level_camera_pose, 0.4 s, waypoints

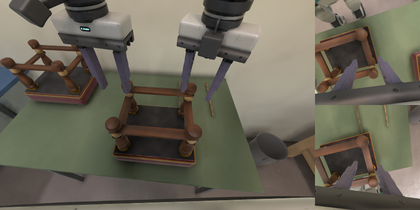R 106 253 246, 0 100 0, 89 0 -46, 58. L -114 243 256, 0 100 0, -97 0 23, 58. Base. Camera 539, 0 79 62, 100 0 0
R526563312500600500589500454058 L472561314500600500403500523058 B500500500

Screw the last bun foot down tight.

R527563321500600500598500520058 L471561306500600500408500460058
